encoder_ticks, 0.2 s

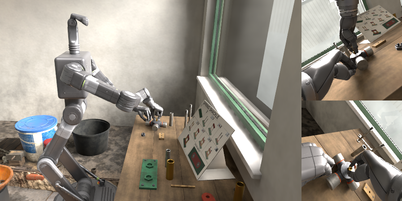R joints 68 19 -91 90 34 -64 68, 508 3 61, 0 -1 -100, 97 25 0, 0, tips 14 37 124, 17 60 125, 7 44 63, -10 42 57, -22 41 52. L joints 27 40 -68 104 -28 -31 88, 456 58 24, 43 -36 -83, -80 27 -53, 0, tips 14 -40 123, 23 -49 125, 6 -49 125, -10 -41 60, -21 -40 54. Torso joints 392. Base. Camera 296 -1534 739, 10 94 -33, 99 -10 3
2819,2266,1008,3066,2440,1314,2823,0,14,37,124,17,60,125,7,44,63,-10,42,57,-22,41,52,2355,2502,1273,3233,1725,1695,3048,0,14,-40,123,23,-49,125,6,-49,125,-10,-41,60,-21,-40,54,392,0,0,2048

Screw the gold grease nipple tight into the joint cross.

2789,2167,1044,3004,2374,1068,3105,0,20,54,117,19,42,118,7,45,63,-10,42,57,-21,42,51,2355,2502,1273,3233,1724,1696,3048,0,14,-43,122,24,-48,124,5,-49,125,-10,-41,60,-21,-40,54,392,0,0,2048
